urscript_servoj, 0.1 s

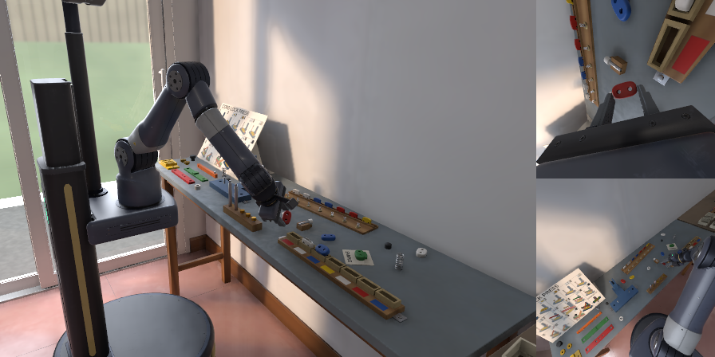R joints 69 51 80 50 64 -43, 379 -403 60, 63 29 -72, -57 -47 -68, 43. Torso joints 413. Base. Camera -294 -1332 570, 52 79 -32, 84 -55 2
servoj([1.2048, 0.8835, 1.3885, 0.8679, 1.1251, -0.7495])
rq_move(156)
set_torso([0.413])
set_base([0.000, 0.000, 0.0000])

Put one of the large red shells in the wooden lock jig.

servoj([1.2381, 0.8982, 1.3786, 0.9321, 1.1277, -0.4823])
rq_move(163)
